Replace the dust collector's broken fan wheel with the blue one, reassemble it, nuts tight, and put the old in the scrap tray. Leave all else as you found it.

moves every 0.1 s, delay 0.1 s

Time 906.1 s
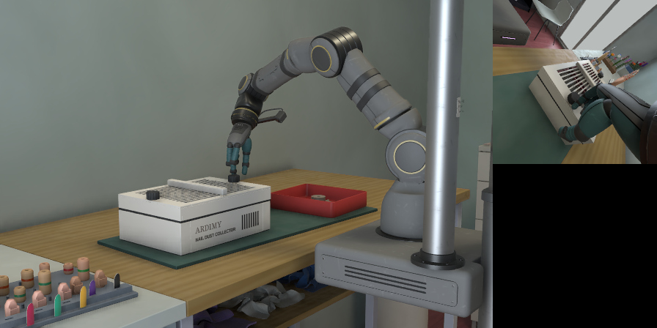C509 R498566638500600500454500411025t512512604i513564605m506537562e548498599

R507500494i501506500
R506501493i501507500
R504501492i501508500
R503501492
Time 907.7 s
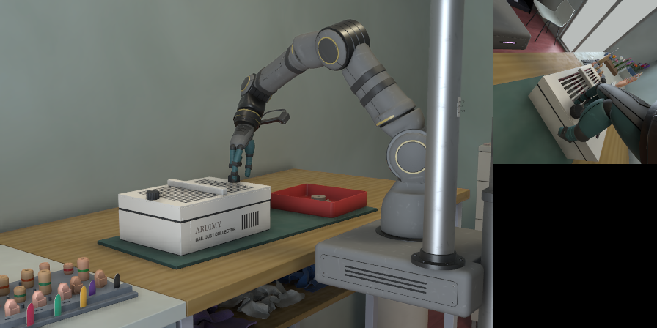C509 R499567631500600500454500411032t512512604i511576605m506537562e550495595

R494500500i500494500
R494500501i501493500
R494500502i501493500
R495499503i501493500
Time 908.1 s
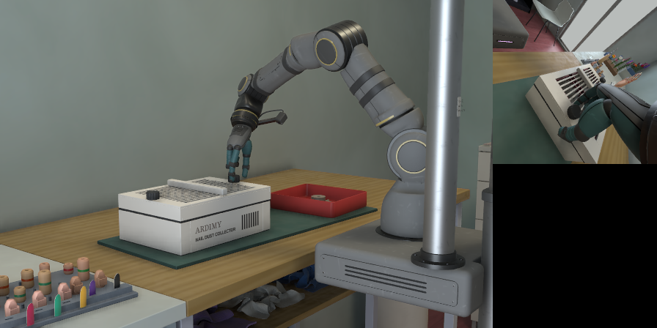C509 R497567630500600500454500411030t512512604i511572605m506537562e549495595

R495499504i501493500
R496500504i500493500
R498500504i500492499
hold
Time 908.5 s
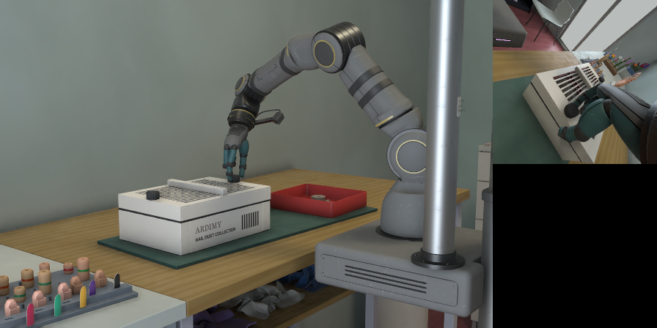C509 R496567631500600500454500411029t512512604i513570606m506537562e548496595

Ri500492499
Ri501492499
Ri501491500
hold
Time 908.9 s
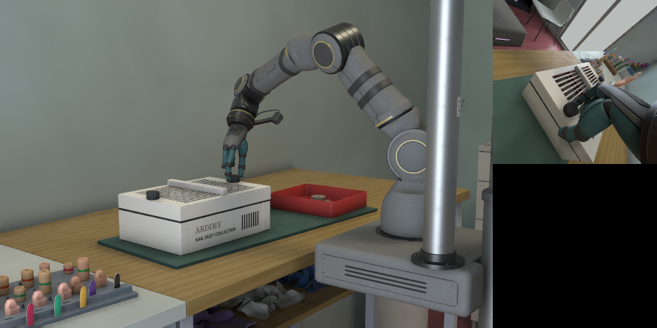C509 R495567631500600500454500411028t512512604i512569605m506537562e548496595

R501499503i501490500
R500500505
R499500506i501490499
R499500507i501489499
R499500508
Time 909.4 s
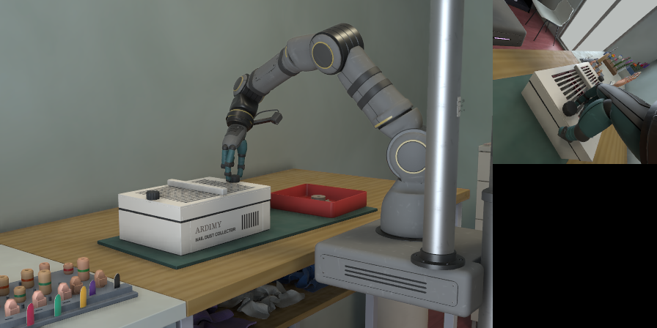C509 R495567631500600500454500411028t512512604i512568606m506537562e548497596

R500500508
R501500508
R502499508i502489498
R503499508
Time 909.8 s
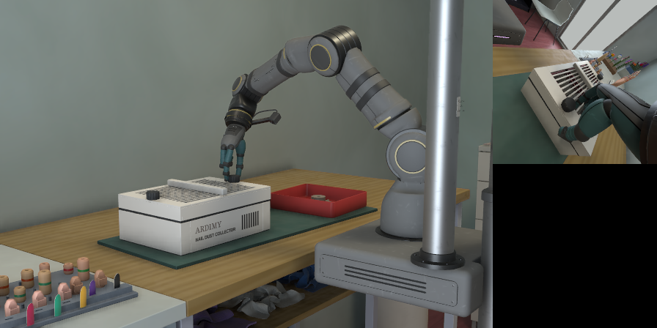C509 R494567633500600500454500411028t512512604i512567605m506537562e547498597

R503500508
R505500507i502491499
R505500507i502494500
R505499506i501498500
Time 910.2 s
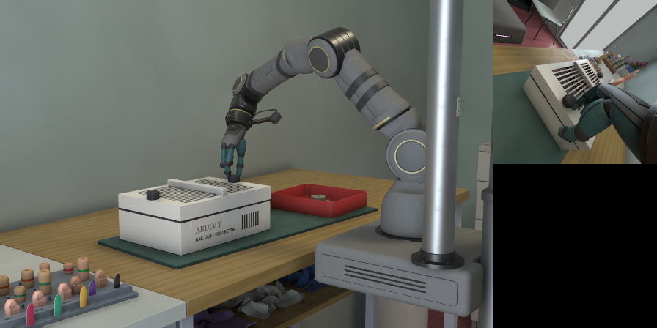C509 R494567635500600500454500411024t512512604i513560604m506537562e546498598

R506500506i501501501
R506499504i500503501
R507500504i500505501
R507500502i500505500
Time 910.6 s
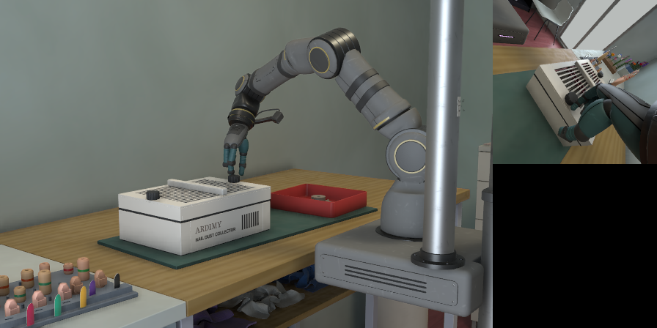C509 R496567637500600500454500411024t512512604i513560605m506537562e547499599

R508500501i500505500
R508500500i500505500
R508500498i501506501
R508500497i501507501
